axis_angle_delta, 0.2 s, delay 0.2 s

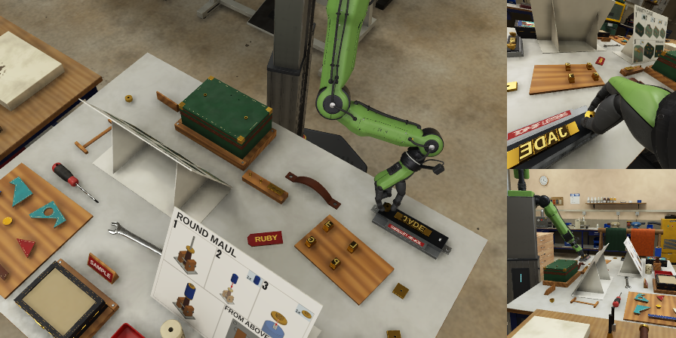R 290 -502 867, 14 -34 -93, -93 -37 0, 6, tips 21 31 124, 17 61 125, 7 45 63, -10 43 55. Base. Camera 140 -1358 2150, -16 56 -81, 96 27 -1

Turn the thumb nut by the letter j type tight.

position: -0.1 0.7 0.1; rotation: 0.67 0.10 0.73 0.5; gripper: 0.9; thumb: 0.0 -0.3 0.0; index: -0.1 0.2 0.0; middle: 0.0 0.0 0.0; ring: 0.0 0.0 0.0
base: 0.0 0.0 0.0
